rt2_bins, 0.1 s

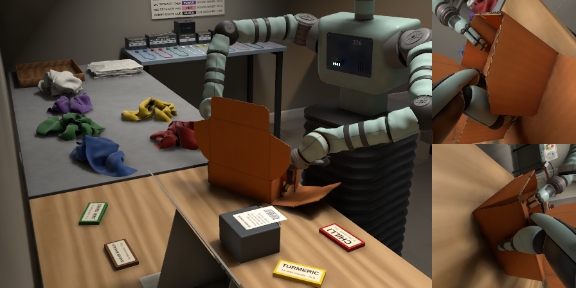R 524 -141 29, 40 10 -91, -22 98 2, 5, tips 12 45 103, 17 63 105, 4 62 105. L 507 93 15, 35 4 -93, -19 98 -3, 0, tips 12 -22 104, 17 -32 101, 4 -31 101. Base. Camera 1447 1009 686, -57 -74 -37, -79 62 -2

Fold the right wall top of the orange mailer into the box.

0 128 128 127 128 128 128 255 128 128 128 128 128 128 128 128 128 128 128 128 128 128 128 255 128 128 128 128 128 128 128 128 128 128 128 128
